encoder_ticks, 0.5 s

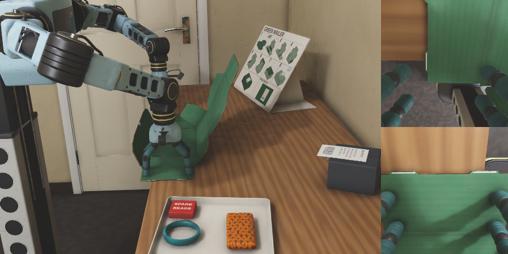R joints 85 55 -113 111 -103 66 59, 410 -222 16, 0 0 -100, -100 -1 0, 99, tips 18 -59 131, 19 57 132, -19 58 131, -19 -55 132. L joints 58 77 -83 126 -106 71 -36, 348 261 42, -1 -11 -99, 6 -99 11, 69, tips 19 43 131, 19 -42 131, -19 -43 131, -19 43 131. Torso joints 723. Base. Camera 530 -1318 534, -4 94 -34, 100 3 -5
3016,2676,764,3314,872,2801,2718,99,18,-59,131,19,57,132,-19,58,131,-19,-55,132,2710,2921,1108,3487,844,2856,1636,69,19,43,131,19,-42,131,-19,-43,131,-19,43,131,723,0,0,2048

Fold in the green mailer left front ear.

3005,2672,758,3306,863,2789,2722,101,18,-58,131,19,58,132,-19,58,131,-19,-59,131,2662,2991,1088,3573,893,2803,1391,70,19,43,131,19,-43,131,-19,-43,131,-19,44,131,722,0,0,2048
